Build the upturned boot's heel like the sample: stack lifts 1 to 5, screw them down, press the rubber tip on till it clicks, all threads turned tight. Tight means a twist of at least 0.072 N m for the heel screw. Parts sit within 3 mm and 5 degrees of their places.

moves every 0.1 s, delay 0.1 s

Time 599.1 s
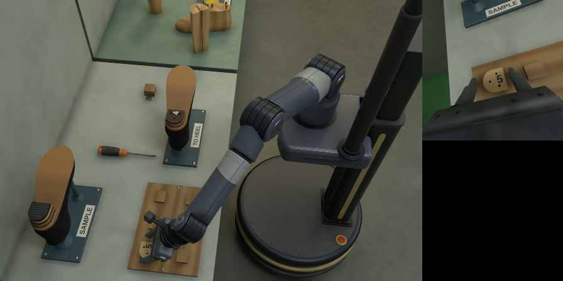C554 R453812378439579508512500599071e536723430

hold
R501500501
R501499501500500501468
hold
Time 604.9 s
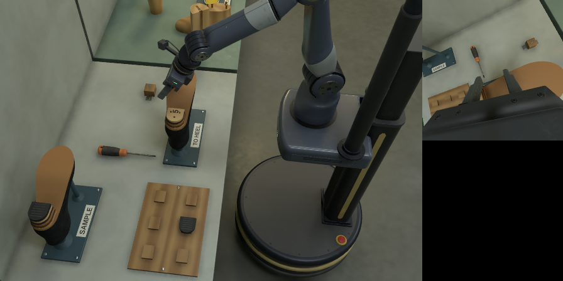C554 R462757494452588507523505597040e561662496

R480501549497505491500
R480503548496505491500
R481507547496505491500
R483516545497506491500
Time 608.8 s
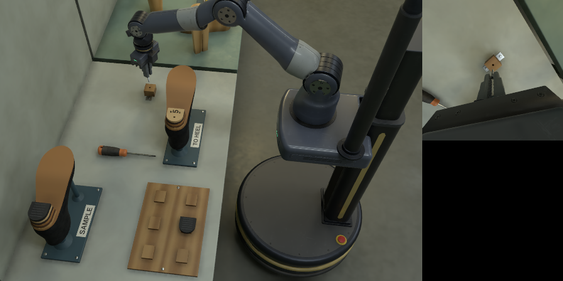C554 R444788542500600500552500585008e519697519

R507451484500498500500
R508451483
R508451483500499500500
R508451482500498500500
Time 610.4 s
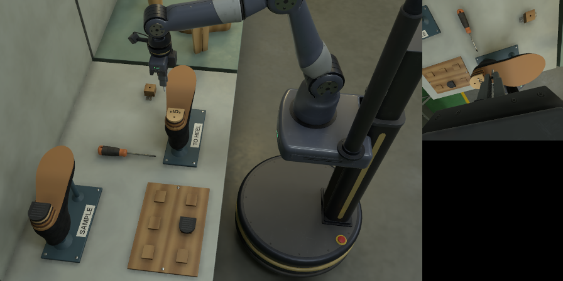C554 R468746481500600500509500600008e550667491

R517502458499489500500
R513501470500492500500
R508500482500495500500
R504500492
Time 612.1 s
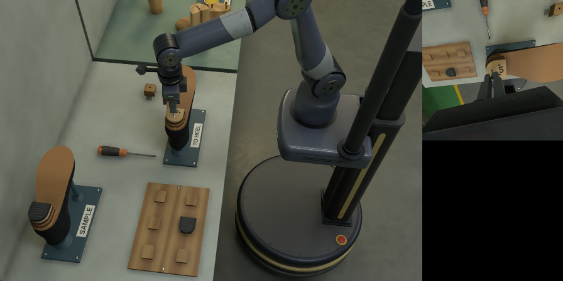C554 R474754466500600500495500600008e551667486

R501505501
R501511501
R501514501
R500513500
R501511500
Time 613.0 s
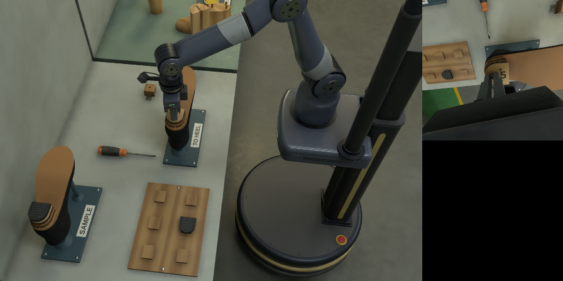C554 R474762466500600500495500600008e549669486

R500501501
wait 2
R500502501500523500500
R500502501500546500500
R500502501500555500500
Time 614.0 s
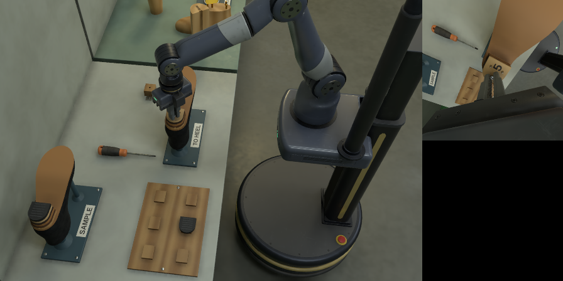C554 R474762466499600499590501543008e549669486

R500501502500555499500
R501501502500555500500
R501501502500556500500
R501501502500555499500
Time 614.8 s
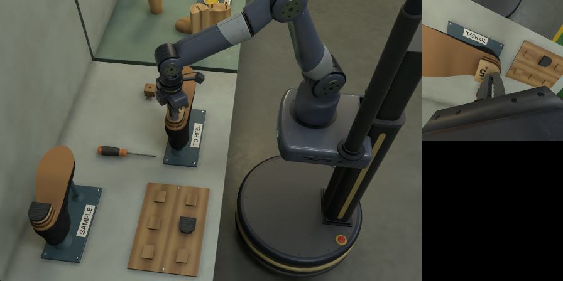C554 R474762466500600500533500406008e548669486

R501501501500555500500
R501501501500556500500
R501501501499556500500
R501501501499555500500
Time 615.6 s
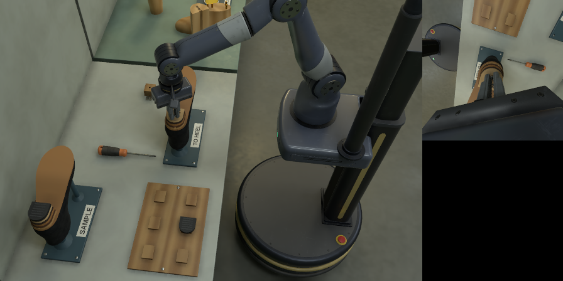C554 R474762466499600500403499478008e549669486

R501501501500555499500
R501501501500555499500
R501501501500556500500
R500501501500556500500
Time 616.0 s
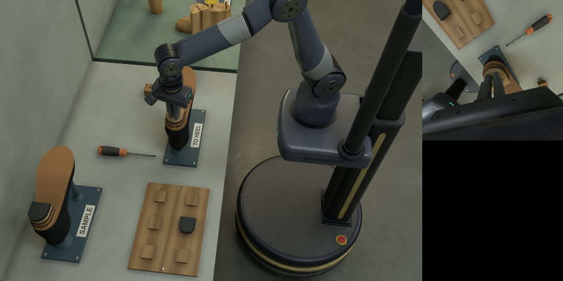C554 R474762466500600500417500556008e549669486

R500501501499552500500
R500501501500532500500
R500501501500512500500
hold
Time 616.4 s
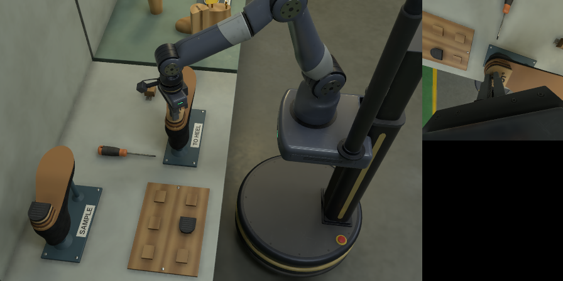C554 R474762466500600500455500589008e548669486

hold
R500501501500500500510
R500501501500500500506
hold
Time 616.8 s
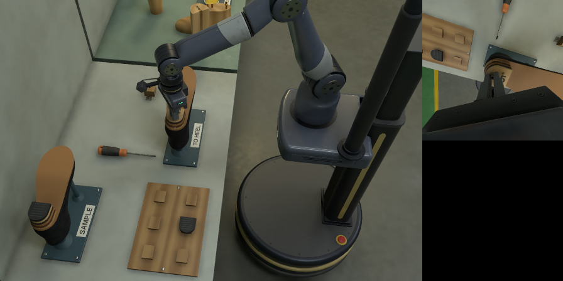C554 R474763466500600500455500589014e548669486

hold
R501500501500496500500
R501500501500476500500
R501500501500456501500
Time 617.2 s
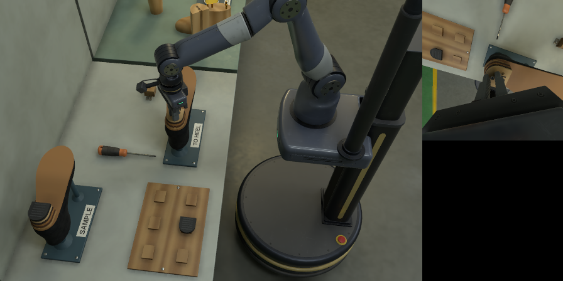C554 R474763466500600500442500581014e548669486

R500500501500447501500
R500500501500446500500
R501500501500445500500
R501500501500444500500
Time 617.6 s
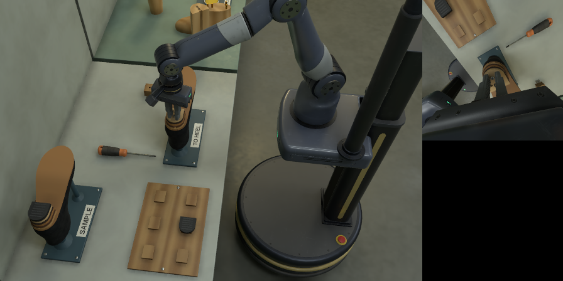C554 R474763466500600500401500513014e548669486

R501500501500445500500
R500499501500445501500
R500499501500445501500
R501499501500445500500
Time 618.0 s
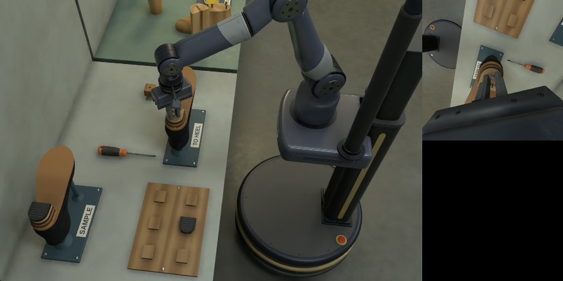C554 R474762466500600500424500435014e548669486

R501499501500446500500
R500499501500445501500
R501499500500444501500
R501499500500445500500
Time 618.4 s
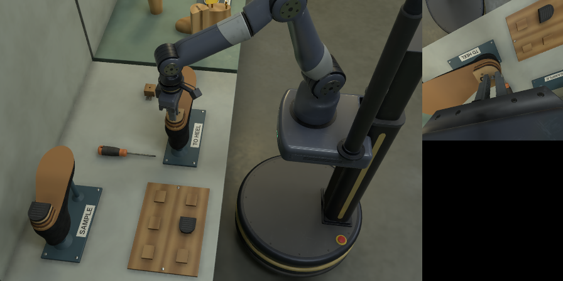C554 R474762466500600500497500400014e549669486

R501499501500445500500
R501499501500444501500
R501499501500445501500
R501499501501445500500
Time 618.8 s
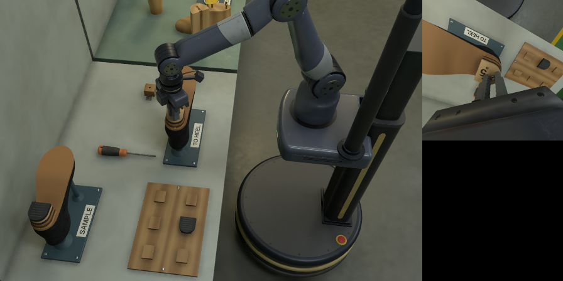C554 R474762466500600499573500431014e549669486

R501500501501445500500
R501500500500444501500
R501499501500446501500
R501498501500445500500
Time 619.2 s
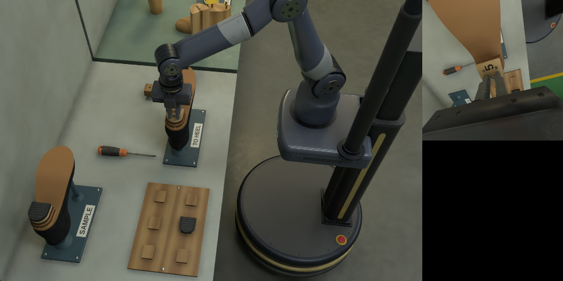C554 R474762466499600500600501507014e549669486

R500499501500444500500
R500500501500445500500
R501499501500445501500
R501499500500445501500
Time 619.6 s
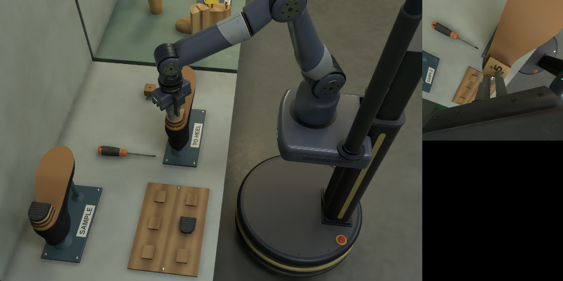C554 R474762466500600500561500580014e548669486

R501499500500445501500
R501500501500449500500
R501501501500468500500
R500502501
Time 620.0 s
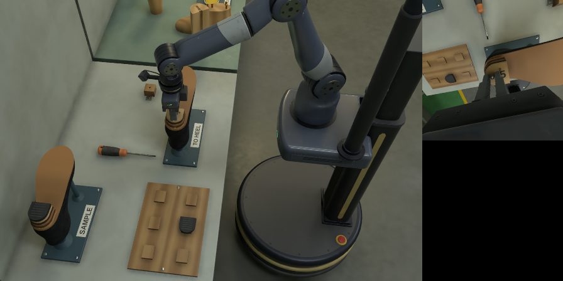C554 R474762466500600500496500600014e548669486

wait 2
R501500501
R501499501500500500486
R501498501
hold
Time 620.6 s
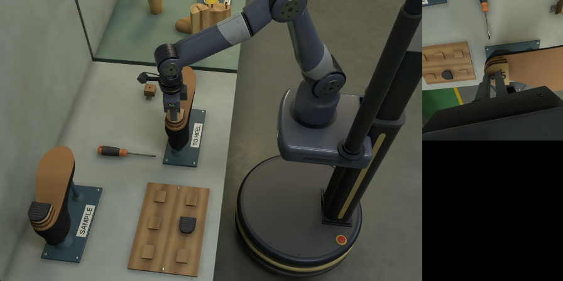C554 R474762466500600500495500600009e548669486

hold
R501499501500504501500
R501499501500523500500
R501498501500544500500
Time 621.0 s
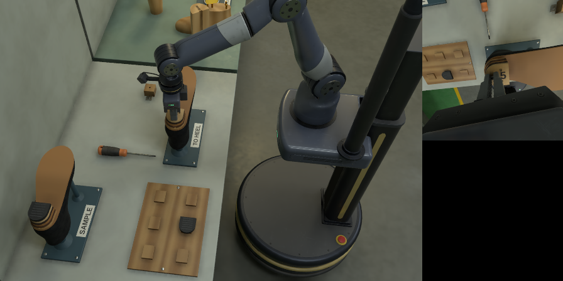C554 R474762466500600500502500600008e548669486

R501498501500554500500
R501498501500555500500
R501498501499555500500
R501498501499555500500
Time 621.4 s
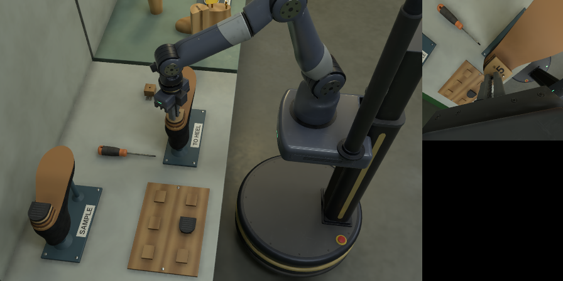C554 R474763466500600500573500569008e549669486

R501498501500555499500
R500498501500555499500
R500498501499555500500
R500498501499555500500
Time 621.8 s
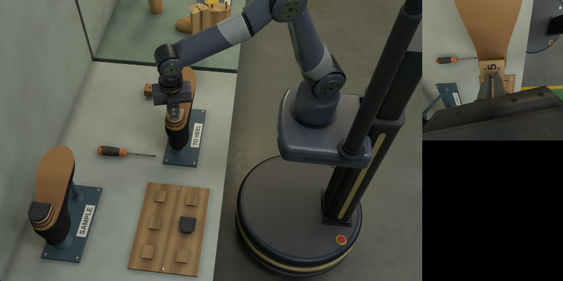C554 R474763466500600500600500492008e548669486

R500498501500555500500
R500498501500554500500
R500498501499555500500
R500498501499556500500
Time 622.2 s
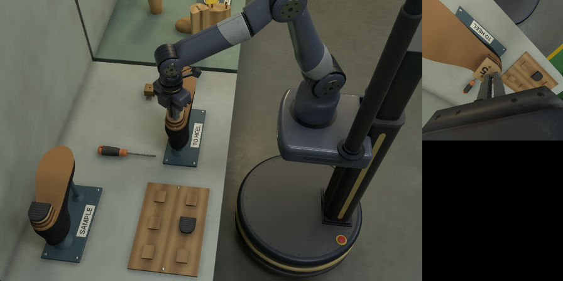C554 R474763466500600500561500421008e548669486

R500498501500556500500
R500498501500555500500
R500498501499555500500
R500498501499554500500
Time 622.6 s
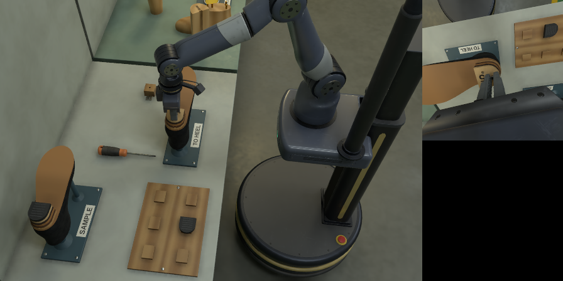C554 R474763466500600500491500400008e548669486

R500498501500555500500
R500498501500556500500
R500498501499555500500
R500498501499555500500
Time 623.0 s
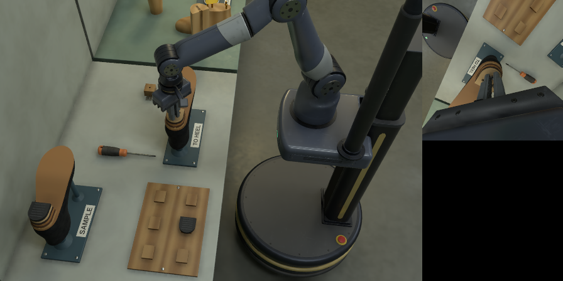C554 R474763466500600500414500449008e548669486

R500498501500555500500
R500499501500555500500
R500499501499555500500
R500499501499555500500
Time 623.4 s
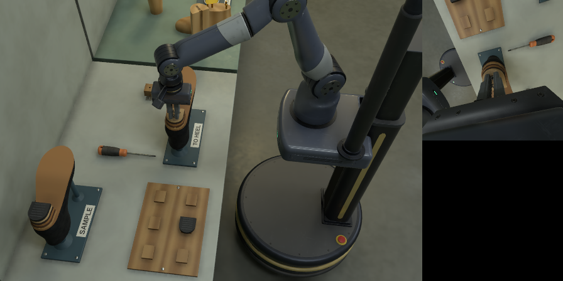C554 R474762466500600500404500530008e548669486

R500499501500554500500
R500499501500551500500
R500499501499532500500
R500499501499511500500
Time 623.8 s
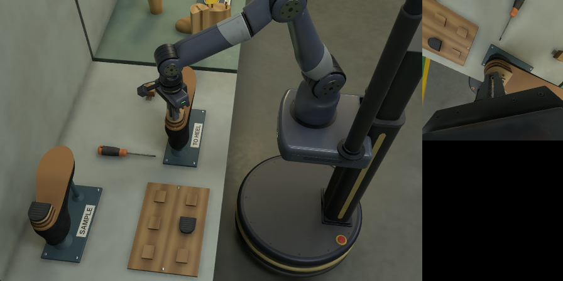C554 R474762466500600500451500587008e548669486

hold
hold
R500499501500500500510
R500499501500500500506
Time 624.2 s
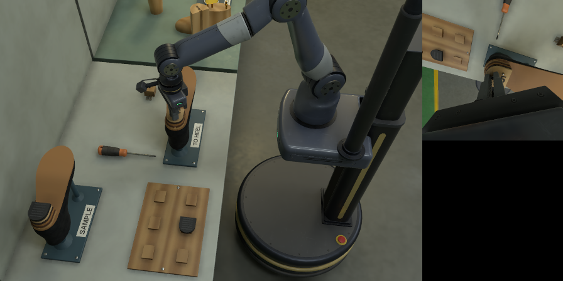C554 R474762466500600500455500589009e548669486

R501499501
hold
R502499501500487501500
R501500501500465501500
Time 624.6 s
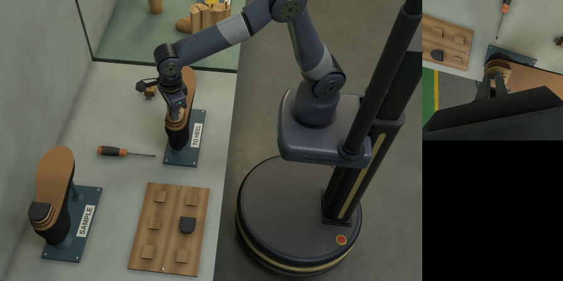C554 R474762466500600500453500588014e549669486

R501500500500450500500
R501500501500445500500
R501499501500445500500
R501499501500446500500
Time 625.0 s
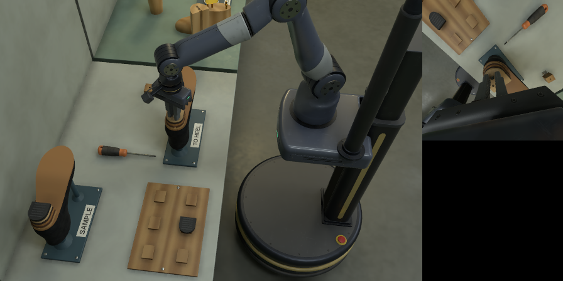C554 R474762466500600500406500533014e548669486

R501499500500445501500
R501499501500444501500
R501499501500444500500
R501500501500445500500
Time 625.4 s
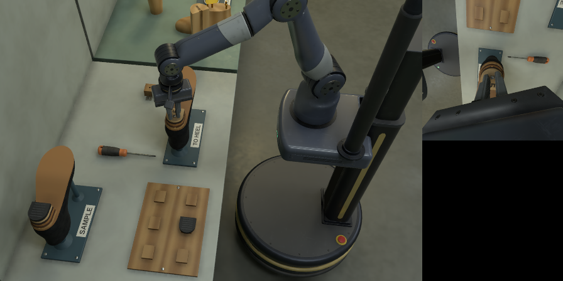C554 R474762466499600500412499453014e548669486

R501500501500445500500
R501499501500445501500
R500499501500444501500
R501499501500446500500
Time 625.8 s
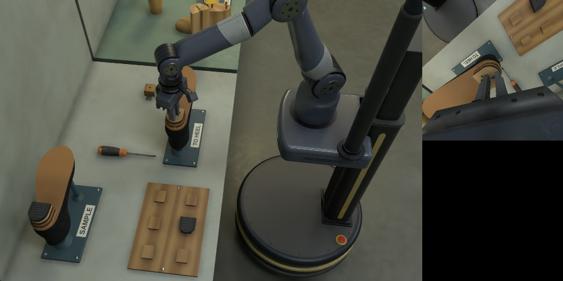C554 R474762466499600499477499403014e549669486

R501499500501445500500
R501499500500444501500
R501499501500445501500
R501499501500446500500
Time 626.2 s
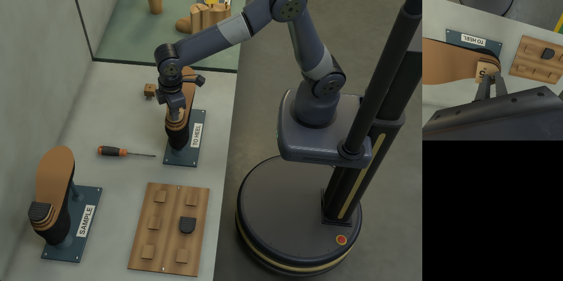C554 R474762466500600499557500418014e549669486

R501500501500446500500
R500500501500445501500
R501499501500446501500
R501499500501444501500
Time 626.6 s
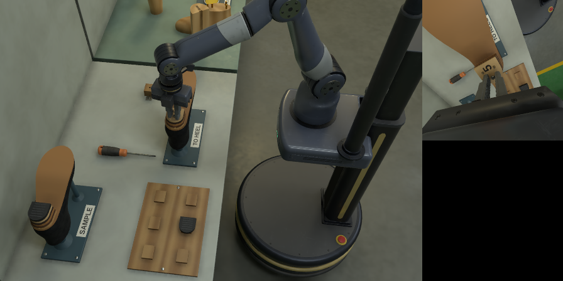C554 R474762466500600499599500486014e548669486

R501499500501444501500
R501499501500445500500
R501499501500446500500
R501500501500445501500
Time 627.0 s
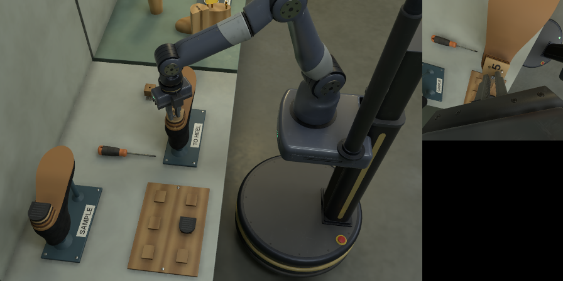C554 R474762466500600500576500565014e548669486

R501500501500445501500
R501499501500446500500
R501499501500457500500
R500499501500480500500
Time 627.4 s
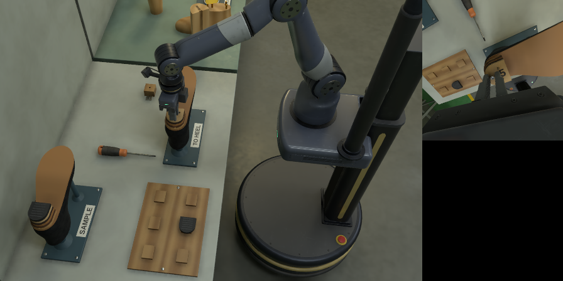C554 R474762466500600500505500600014e548669486

hold
hold
hold
R501500500500500501486
hold
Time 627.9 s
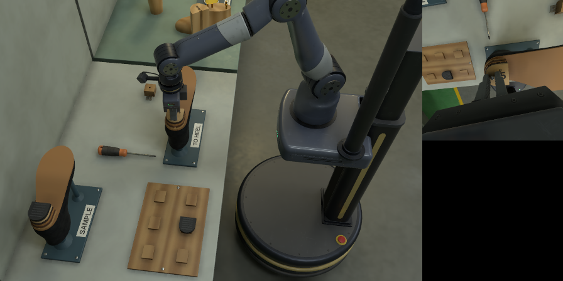C554 R474762466500600500495500600014e548669486

R501499501500500500500
hold
R501499501500512500500
R501499501500535500500
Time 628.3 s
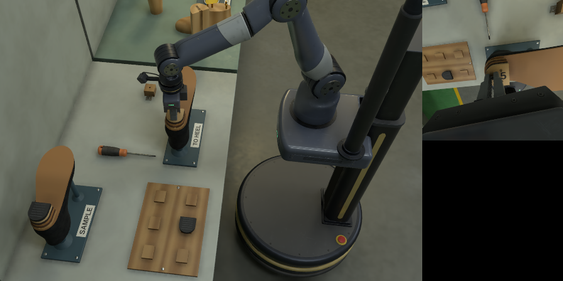C554 R474762466500600500498500600008e548669486

R501499501499550500500
R501499501499554500500
R501499501500554499500
R501499501500555499500
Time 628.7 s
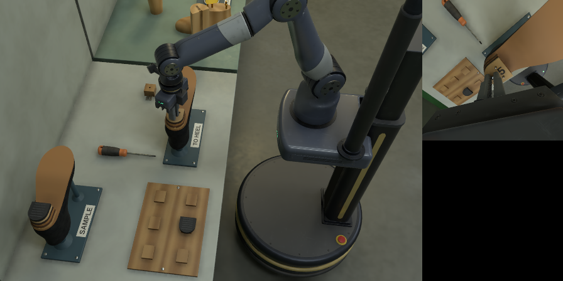C554 R474762466499600500565501576008e548669486

R501499500499556500500
R501499500499555500500
R501499500500555500500
R501499500500554499500
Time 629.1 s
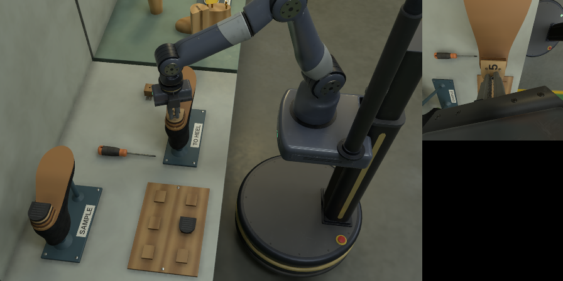C554 R474762466500600500600500502008e549669486

R500499500499555500500
R500499500499555500500
R500499500499555500500
R500499500499554500500
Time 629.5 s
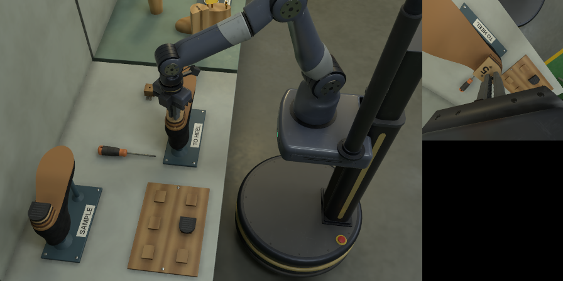C554 R474762466500600500568500427008e548669486

R500499500499555500500
R500499501499555500500
R500499501499555500500
R500499501499555500500
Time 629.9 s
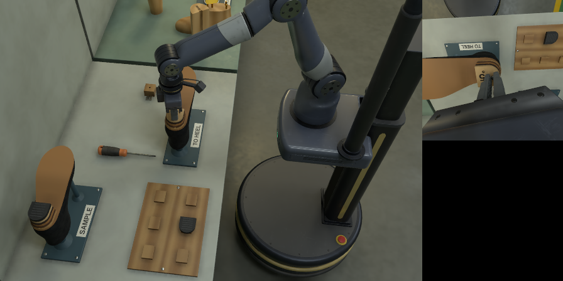C554 R474762466500600500491500400008e548669485

R500499501499555500500
R500499501499555500500
R500499501499555500500
R500499502499555500500
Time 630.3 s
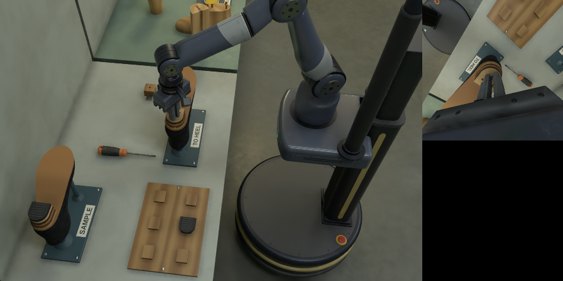C554 R474762466500600500420500440008e548669485

R500499502499555500500
R500499502499555500500
R500499502500555500500
R500499502500556500500
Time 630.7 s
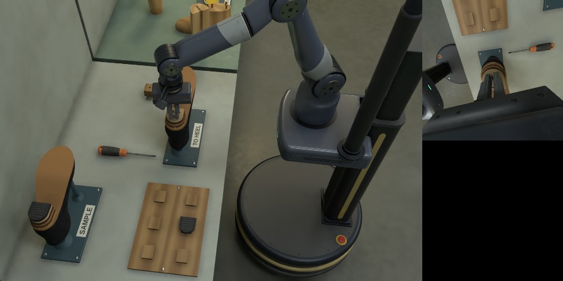C554 R474762466500600500402500518008e548669486

R501499502500556500500
R501499502499556500500
R501499502499543500500
R501499502500520500500
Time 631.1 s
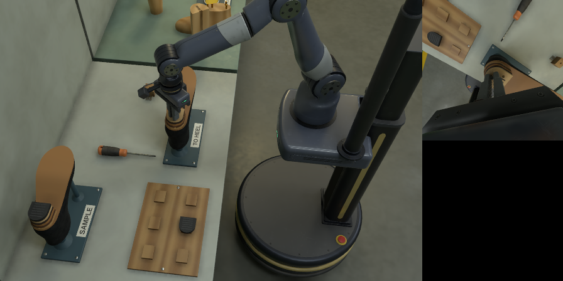C554 R474762466500600500446500584008e548669486

hold
hold
R501499501500500500510
R501499501500500500506
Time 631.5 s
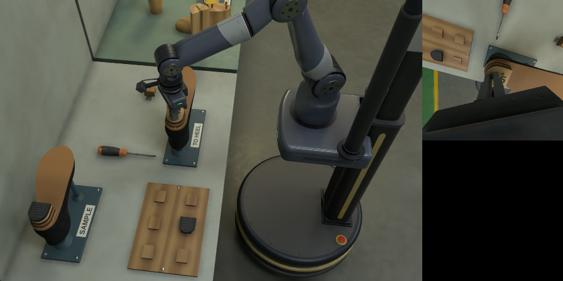C554 R474762466500600500455500589008e548669486

hold
hold
R501499501499496500500
R501499501500476500500
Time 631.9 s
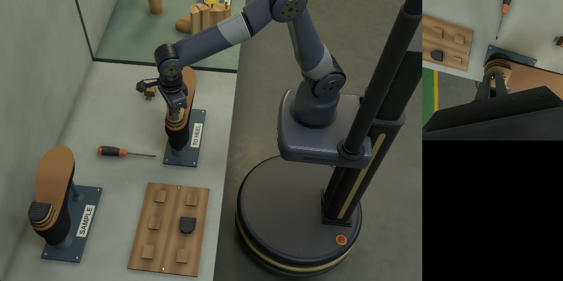C554 R474762466500600500455500589014e548669486

R501500501500456500500
R501500501500448500500
R501499501500445501500
R501499501500444501500
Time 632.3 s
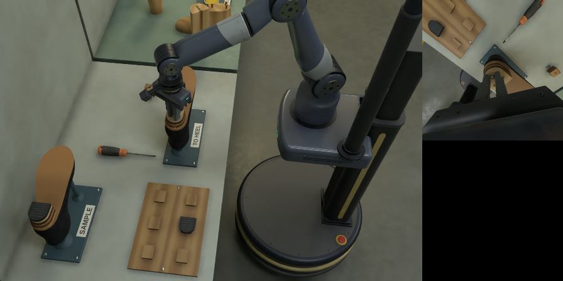C554 R474762466500600500410500544014e548669486

R501499500500444500500
R501500501500445500500
R501500501500445501500
R501499501500445501500
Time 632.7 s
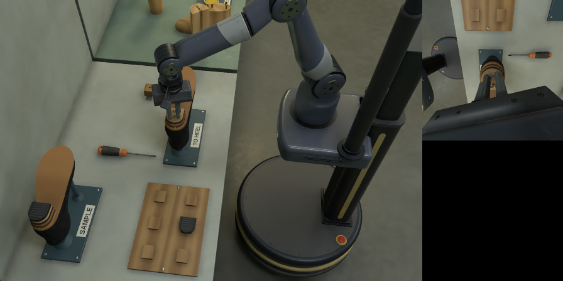C554 R474762466500600500407500462014e549669486

R501499501500444500500
R501499501500445500500
R500499501500445500500
R500499500500445501500
